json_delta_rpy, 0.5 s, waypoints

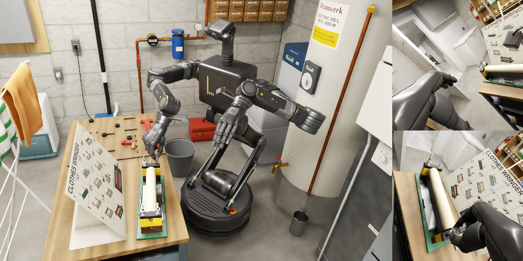R 624 97 147, 0 0 -100, 100 6 0, 3, tips 15 33 124, 16 58 125, 7 45 63, -10 43 56, -22 42 51. L 495 331 272, 34 7 -94, -92 -18 -34, 96, tips 15 12 123, 21 -106 124, 4 -106 125, -13 -107 122, -28 -104 102. Base. Camera 1239 829 881, -64 -54 -54, -66 75 3

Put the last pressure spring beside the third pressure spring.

{"right": {"position": {"x": -0.3, "y": -0.4, "z": -24.2}, "thumb": {"thumb_x": -0.2, "thumb_y": -1.2, "thumb_z": 0.0}, "index": {"index_x": 0.0, "index_y": 1.0, "index_z": 0.0}, "ring": {"ring_x": 0.2, "ring_y": -0.6, "ring_z": 0.2}, "little": {"little_x": 0.4, "little_y": 0.0, "little_z": -0.1}}, "left": {"position": {"x": 0.0, "y": -0.2, "z": 0.0}}, "base": {"forward": 0.1, "left": 0.1, "turn_left": 0.0}}
